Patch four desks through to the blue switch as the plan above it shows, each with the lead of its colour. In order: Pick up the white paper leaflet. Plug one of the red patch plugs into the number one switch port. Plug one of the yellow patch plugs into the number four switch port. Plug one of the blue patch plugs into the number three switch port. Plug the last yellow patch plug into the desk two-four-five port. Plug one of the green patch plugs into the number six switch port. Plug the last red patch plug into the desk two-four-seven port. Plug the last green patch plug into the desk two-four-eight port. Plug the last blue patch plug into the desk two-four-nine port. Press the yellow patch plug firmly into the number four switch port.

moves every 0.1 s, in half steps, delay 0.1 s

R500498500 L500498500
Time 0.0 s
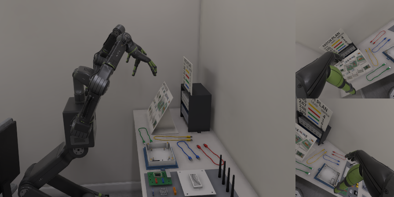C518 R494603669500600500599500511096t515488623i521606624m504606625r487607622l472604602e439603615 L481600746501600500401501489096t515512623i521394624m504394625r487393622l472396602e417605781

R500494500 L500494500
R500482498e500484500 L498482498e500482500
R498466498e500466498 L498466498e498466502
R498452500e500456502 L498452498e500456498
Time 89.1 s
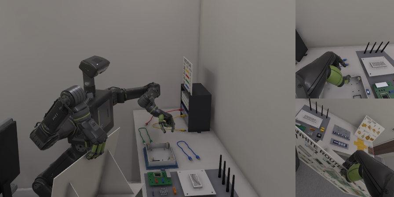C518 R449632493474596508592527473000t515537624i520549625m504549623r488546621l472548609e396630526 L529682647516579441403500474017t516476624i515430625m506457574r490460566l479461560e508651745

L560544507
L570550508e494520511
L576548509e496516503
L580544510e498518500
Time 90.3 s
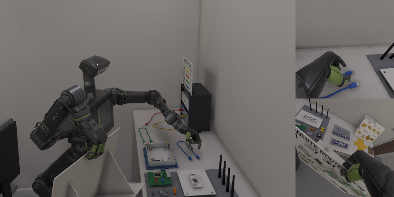C518 R449632493474596508592527473000t515537624i520549625m504549623r488546621l472548609e395630526 L568713650516579441404500474017t516476624i515430625m506457574r490460566l479461560e507665743

L498502502500500500500
hold
hold
L502504500
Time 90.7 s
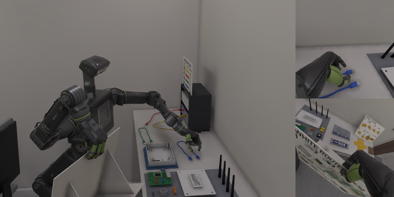C518 R449632493474596508592527473000t515537624i520549625m504549623r488546621l472548609e395630526 L568714650516579441404500474017t516476624i515430625m506457574r490460566l479461560e507665743

L506512497
L509522495
L511528492
L509528493
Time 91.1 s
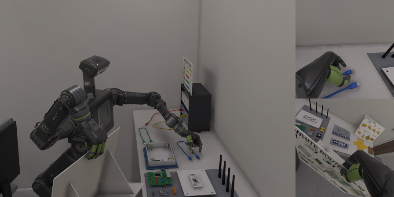C518 R449632493474596508592527473000t515537624i520549625m504549623r488546621l472548609e396630526 L570718649516579441404500474017t516476624i515430625m506457574r490460566l479461560e508668740

L506522497
L502516500
L500510500
hold
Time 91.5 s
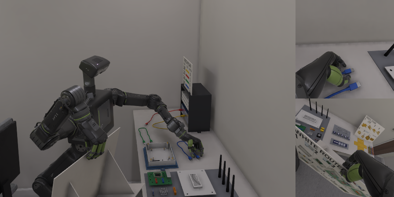C518 R449632493474596508592527473000t515537624i520549625m504549623r488546621l472548609e396630526 L571722648516579441404500474017t516475624i515430625m506457574r490460566l479461560e508670739

Lt499500500
hold
hold
Lt499496500i500504500
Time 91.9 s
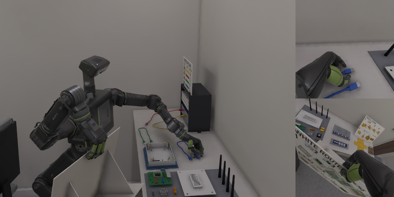C518 R449632493474596508592527473000t515537624i520549625m504549623r488546621l472548609e396630526 L571722647516579441404500474017t516475624i515430625m506457574r490460566l479461560e508670739

hold
Lt499495500
Lt499495500i500504500
Lt499495500i500504500
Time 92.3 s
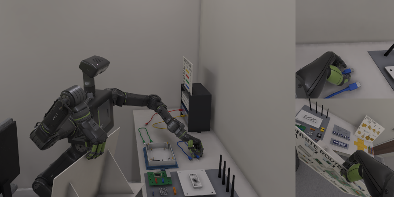C518 R449632493474596508592527473000t515537624i520549625m504549623r488546621l472548609e396630526 L571722647516579441404500474012t516472625i516433625m506457574r490460566l479461560e508670739

Lt499495500i500504500
Lt499495500i500505500
Lt499495500i500505500
Lt498495500i500505500
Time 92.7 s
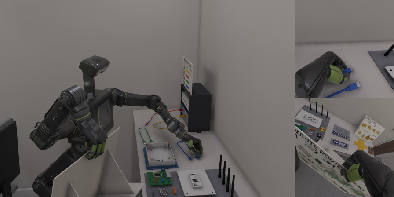C518 R449632493474596508592527473000t515537624i520549625m504549623r488546621l472548609e396630526 L571722647516579441404500474004t517467625i516438626m506457574r490460566l479461560e508670739

Lt499498499i500502499
Lt500487495i502512495m500500499r500500499l500500499
Lt501476490i504523490m500500497r500500497l500500497
Lt502469485i505529486
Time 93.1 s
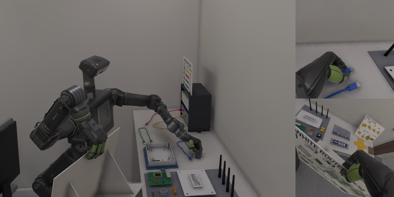C518 R449632493474596508592527473000t515537624i520549625m504549623r488546621l472548609e396630526 L571722647516579441404500474002t517465625i516440625m506457574r490460566l479461559e508670739

L501500504t502470486m500500497r500500497l501500497
Lm500500497r500500497l501499498
Lm500500497r500500497l501499498
Lm500500497r500500497l500500498
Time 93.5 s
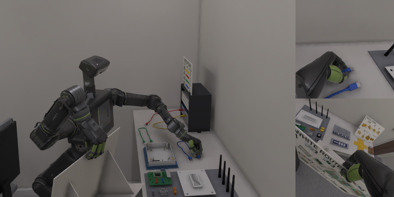C518 R449632493474596508592527473000t515537624i520549625m504549623r488546621l472548609e396630526 L571723647516579441404500474000t517463624i517441625m506456569r490460561l479460555e508670739

hold
Lm500500497r500499497l500500498
hold
L498498502m500500497l500499498
L498492502r499499499
